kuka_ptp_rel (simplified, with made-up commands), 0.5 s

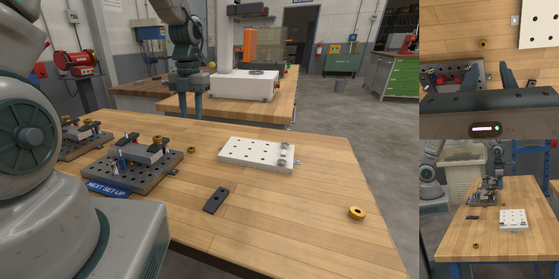R joints -3 26 -20 114 13 42 -10, 501 -101 144, 0 0 -100, -25 -97 -1, 37. Torso joints 543. Base. Camera -71 -238 342, 89 13 -44, 13 -99 -3

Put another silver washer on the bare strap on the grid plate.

PTP_REL {A1 15.72, A2 9.19, A3 0.69, A4 -13.68, A5 1.74, A6 4.99, A7 -14.06}
